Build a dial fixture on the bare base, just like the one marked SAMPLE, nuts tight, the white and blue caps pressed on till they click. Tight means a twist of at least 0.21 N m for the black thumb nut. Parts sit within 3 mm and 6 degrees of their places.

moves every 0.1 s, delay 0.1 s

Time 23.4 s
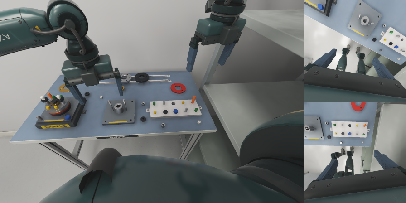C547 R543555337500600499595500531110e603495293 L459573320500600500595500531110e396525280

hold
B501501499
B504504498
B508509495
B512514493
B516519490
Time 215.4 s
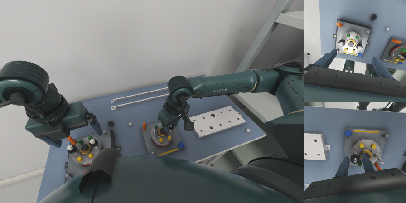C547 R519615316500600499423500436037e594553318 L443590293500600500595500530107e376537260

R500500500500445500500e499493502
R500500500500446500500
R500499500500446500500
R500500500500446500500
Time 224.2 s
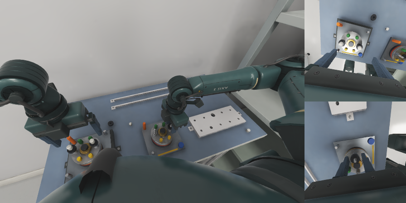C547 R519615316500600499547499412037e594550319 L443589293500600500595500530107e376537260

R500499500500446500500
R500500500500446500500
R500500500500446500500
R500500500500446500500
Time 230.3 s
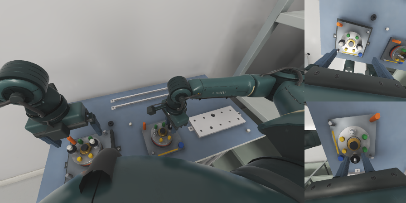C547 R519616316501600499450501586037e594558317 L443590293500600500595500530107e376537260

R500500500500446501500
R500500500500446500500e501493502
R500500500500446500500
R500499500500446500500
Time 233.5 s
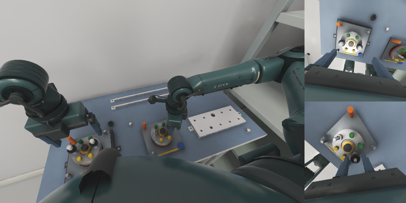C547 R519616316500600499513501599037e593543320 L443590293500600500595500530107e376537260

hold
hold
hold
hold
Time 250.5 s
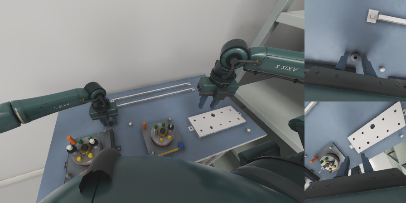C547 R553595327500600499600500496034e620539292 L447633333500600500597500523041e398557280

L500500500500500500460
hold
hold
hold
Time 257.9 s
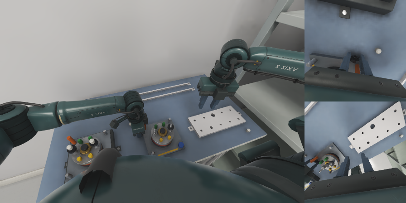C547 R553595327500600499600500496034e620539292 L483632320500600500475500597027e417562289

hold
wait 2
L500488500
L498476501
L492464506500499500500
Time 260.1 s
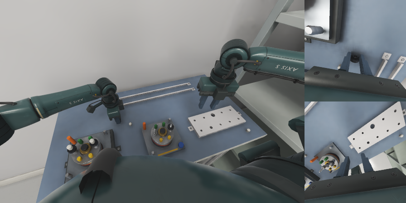C547 R553595327500600499600500496034e620539292 L455631338499600500471500596026e406559285

L500503500500500500500
hold
L500497499
L500487499
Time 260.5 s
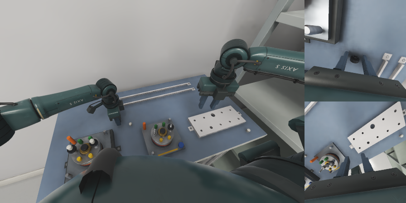C547 R553595327500600499600500496034e620539292 L456632337499600500470500595041e406560285

L500477500
L500473501
L500476500
L500481500
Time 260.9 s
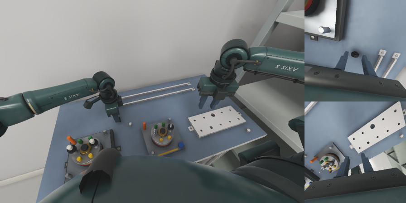C547 R553595327500600499600500496034e620539292 L456623338499600500470500595041e404556285

L500488500
L500494501
hold
hold
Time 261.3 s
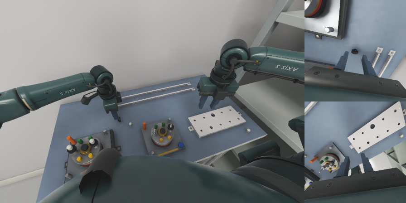C547 R553595327500600499600500496034e620539292 L456619338499600500470500595041e403553285

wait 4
L500501500498500507500
L500502500496500514500
L501501500495500517500
L499501500494500517500
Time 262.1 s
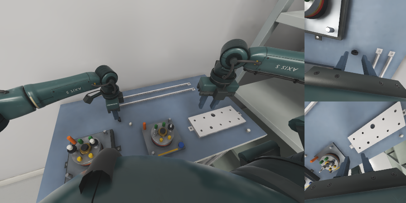C547 R553595327500600499600500496034e620539292 L456619338490599497470500595041e408552288

L499501500494501517500
L500501500495501517500
L500500500495500517500
L500500500495500516500
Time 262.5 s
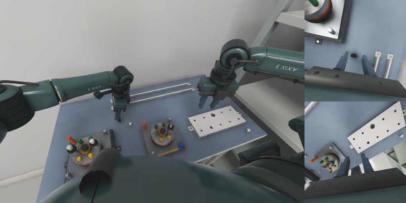C547 R553595327500600499600500496034e620539292 L455619338466593490471500596041e421551293

L500500500495501515500
L500500500496501513500
L500500500498500508500
hold
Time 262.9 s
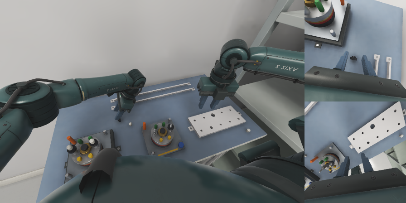C547 R553595327500600499600500496034e620539292 L455619338447583484471500596041e434551296

L500500500
hold
hold
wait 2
L500507500
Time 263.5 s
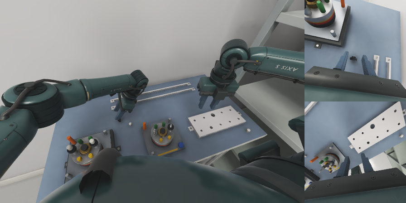C547 R553595327500600499600500496034e620539292 L455619338444582483471500596041e436552296

L500513500
L500515500
L500513501
L500513500
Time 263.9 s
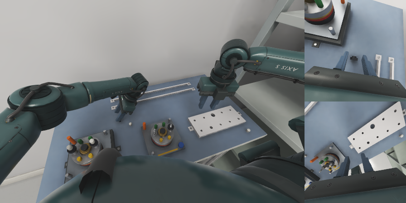C547 R553595327500600499600500496034e620539292 L455623338445582483471500596041e437554295

L500512500
L500512500
L500511500
L500507500
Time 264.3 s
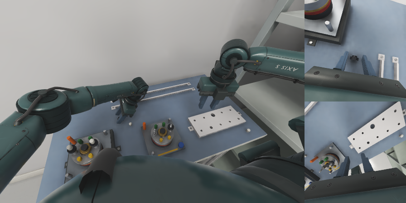C547 R553595327500600499600500496034e620539292 L455628338444582483471500596041e439557295

L500502500
hold
L500500500500500500460
hold
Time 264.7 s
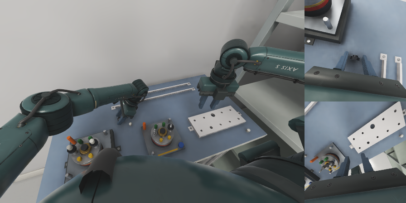C547 R553595327500600499600500496034e620539292 L455630338444582484471500596041e440558295

L500500500
hold
hold
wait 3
L501486499501499499500
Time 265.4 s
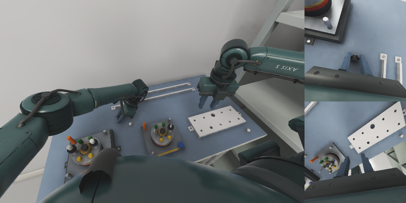C547 R553595327500600499600500496034e620539292 L455630338445582484471500596026e440558295

L503473498502499497500
L509468496504499492500
L514473492506499488500
L517479491508498486500
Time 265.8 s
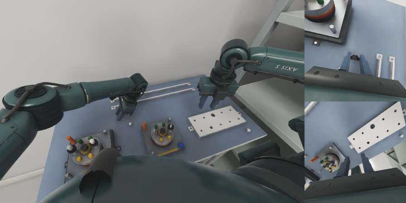C547 R553595327500600499600500496034e620539292 L457622337449585486470498595026e433553295

L517486490509498485500
L518491490509498484500
L518494490509498484500
L519496490508498484500
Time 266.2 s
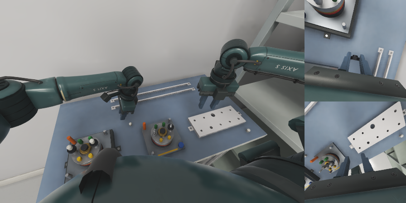C547 R553595327500600499600500496034e620539292 L464615333469595496467493594026e421549293

L520496490508497483500
L519496490508497483500
L519495490509498483500
L519495490508498483500
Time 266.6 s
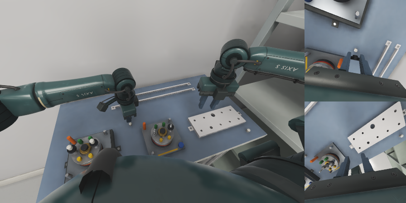C547 R553595327500600499600500496034e620539292 L472613328492599508462490592026e411551289

L519495490508498483500
L519494490508498483500
L519494490508498483500
L518494490507498483500
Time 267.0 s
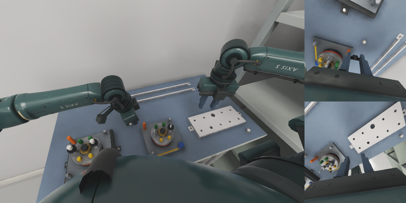C547 R553595327500600499600500496034e620539292 L480611324516597519457489589026e403555284

L518494490507498484500
L518493490507498484500
L518493490507498484500
L517493490507499483500
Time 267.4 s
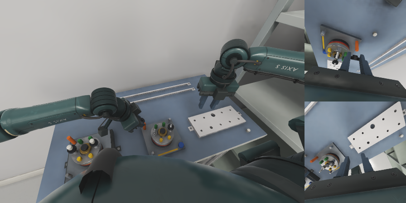C547 R553595327500600499600500496034e620539292 L488609320537588530452491587026e397561278

L517493490506499484500
L516493491506499484500
L516494491506499484500
L515496490506499484500
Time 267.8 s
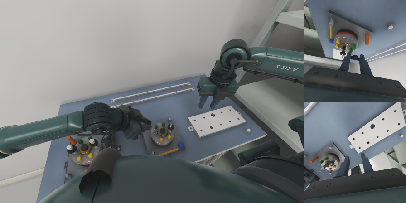C547 R553595327500600499600500496034e620539292 L495606316556574538448495585026e393569271

L514499491505499486500
L509504494504499491500
L505507497
L501505499501500498500
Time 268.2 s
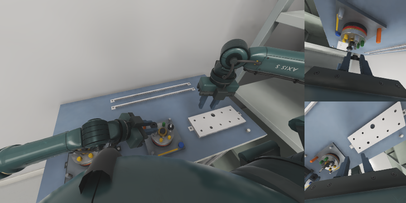C547 R553595327500600499600500496034e620539292 L501605312568559544447499585026e393579264

L500503500500500499500
hold
L500500500
hold
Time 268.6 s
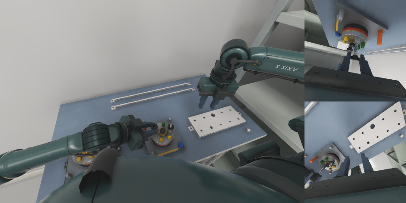C547 R553595327500600499600500496034e620539292 L501607312569558544446500584026e393580262

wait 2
L501503500501500499500
L501507500502500498500
L501510499501500498500
L500511499
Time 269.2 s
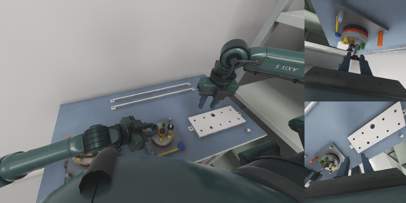C547 R553595327500600499600500496034e620539292 L502609312570556545446499584026e393582261

L500512500
L500513500e500503498
L500511500
L499508500
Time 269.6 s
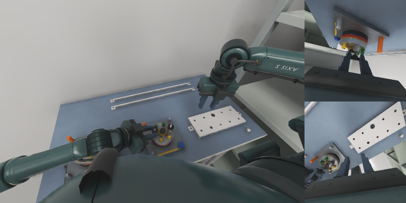C547 R553595327500600499600500496034e620539292 L502614311570555545447500585026e393584259

L499504500
hold
L499501500
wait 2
L499501500500500500515
L499501500500500500509
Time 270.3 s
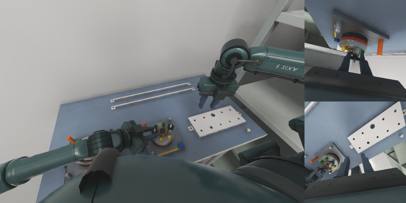C547 R553594327500600499600500496034e620539292 L502615311571555545447500585026e393584259

hold
hold
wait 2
L500488500
L500477500500500501500
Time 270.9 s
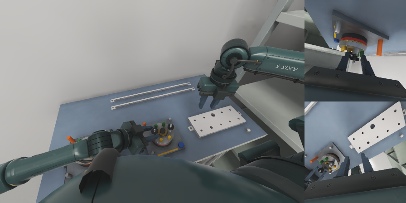C547 R553594327500600499600500496034e620539292 L501615311570555545447500585035e393584259

L500478500501502506500
L501485500502505510500
L501492501502507513500
L501496501502508514500e506475525
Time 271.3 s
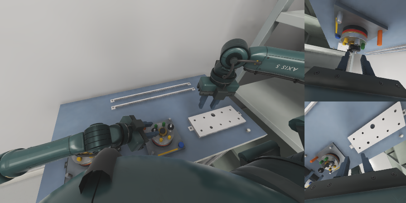C547 R553594327500600499600500496034e620539292 L502607312568560543450494586035e393579264

L501498500502509515500
L500499500501509514506
L500500501501509514500
L500500501501509514500
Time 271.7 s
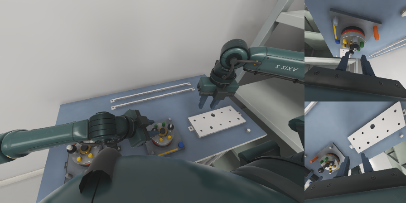C547 R553595327500600499600500496034e620539292 L502606312559571537463483591036e396569274

L500500500501510514500
L500500500500510514500
L500500500500510514500
L500500500500511514500
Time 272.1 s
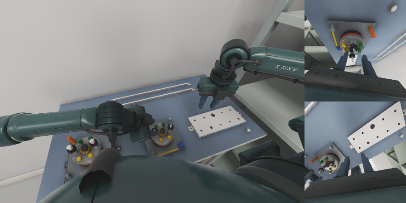C547 R553595327500600499600500496034e620539292 L502606312548582531480476595041e401561281

L500500500499512513500
L500501500498512513500
L500501500498512513500
L500501500498512513500
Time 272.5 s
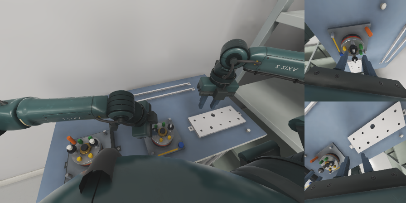C547 R553595327500600499600500496034e620539292 L502606312536590523501475597041e408553287

L500500500498513512500
L500500499497513512500
L499500500496513512500
L500501500496514512500
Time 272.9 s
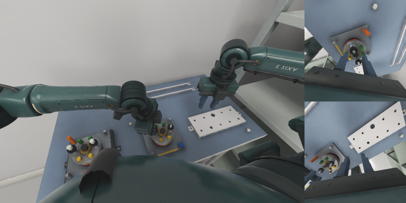C547 R553595327500600499600500496034e620539292 L501606312523596515523480595041e415548292

L500501500496514512500
L500500499495514511500
L499500500495513510500
L499500500495511509500
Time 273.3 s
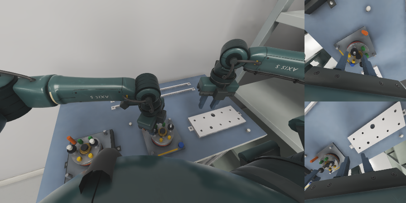C547 R553595327500600499600500496034e620539292 L501607312508600505544492589041e424544295

L500500500497507506500
hold
hold
hold
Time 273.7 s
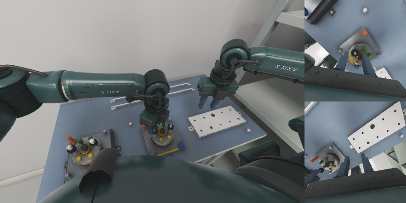C547 R553595327500600499600500496034e620539292 L501607312499600500554500584041e429542296

hold
L499509500500494500500
L499518500500490500500
L499520500500492500500
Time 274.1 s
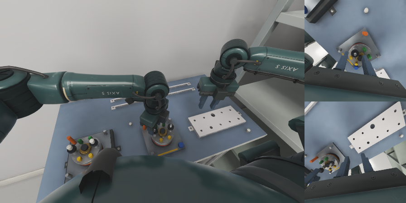C547 R553595327500600499600500496034e620539292 L501609312499600500549500587041e429543296

L500515500
L500508499
hold
L500500500
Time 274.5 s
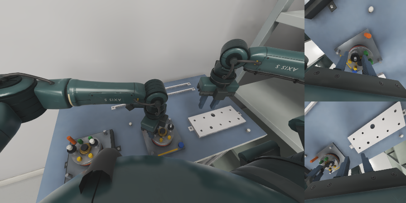C547 R553595327500600499600500496034e620539292 L501614312499600500545500589041e429546296

L500500500500500500460
hold
L500500500
hold
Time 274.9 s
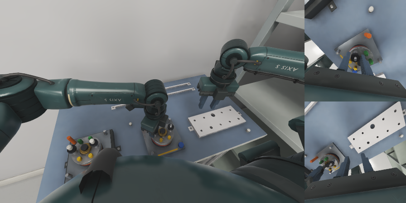C547 R553595327500600499600500496034e620539292 L501614312499600501545500589027e429546296

hold
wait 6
L500501500500522500500
L500501500500543500500
L499501499500552500500
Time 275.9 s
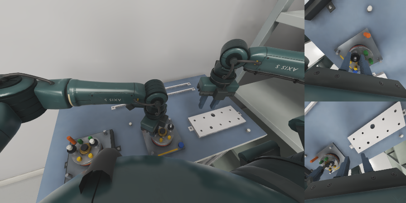C547 R553595327500600499600500496034e620539292 L501614312500600501555500584026e429546296

L499501499500553500500
L499501499500554500500
L499501499500554500500
L499501499500554501500
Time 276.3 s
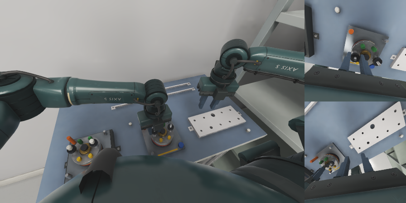C547 R553595327500600499600500496034e620539292 L501614312500600500597500523026e429545296

L498501499500554501500
L498501499500554500500
L497501499500553501500
L497501499500553501500
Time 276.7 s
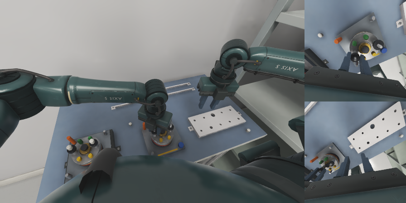C547 R553595327500600499600500496034e620539292 L501614312500600500586500448026e430544296

L497501499500550501515
L497501499500532501511
hold
L500499501500502500500
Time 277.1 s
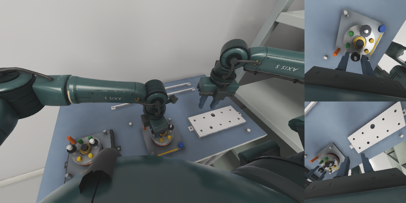C547 R553595327500600499600500496034e620539292 L501615312500600500537500407037e430543296

L500499501500497500500
L500500500500478500500
L500500500500458500500
L500500500500448500500
